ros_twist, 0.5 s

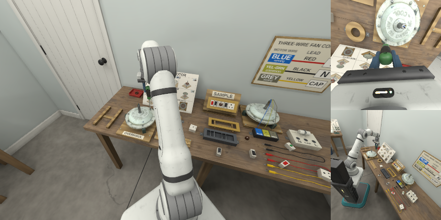R 641 -212 224, 1 0 -100, 55 83 0, 31. Base. Head -35 43. Camera -8 103 706, 60 -42 -68, -57 -82 0

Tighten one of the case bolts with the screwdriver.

twist: {linear: {x: 0.004, y: 0.004, z: -0.009}, angular: {x: 0.02, y: -0.01, z: -2.07}}
gripper: {position: 0.022}
cmd_vel: {linear: {x: 0.000, y: 0.000}, angular: {z: 0.000}}
head: {pan: 0.00, tilt: 0.00}
